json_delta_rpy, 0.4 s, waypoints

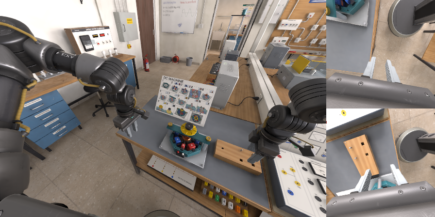R 421 -300 197, 1 0 -100, -94 34 -1, 54. L 421 220 217, 0 1 -100, -94 34 0, 29. Base. Camera 134 16 631, 75 15 -65, 19 -98 0

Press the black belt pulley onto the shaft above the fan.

{"done": true}
